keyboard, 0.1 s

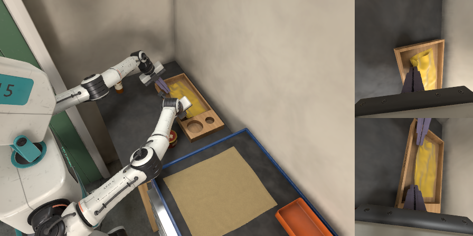R 17 977 803, 20 83 52, 79 -45 41, 2. L -69 978 967, 48 87 4, 79 -46 41, 2. Camera 1014, -1 79 62, 100 1 0

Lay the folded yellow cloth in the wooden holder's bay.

R> a1 r1 z14 L> r1 s1 z14
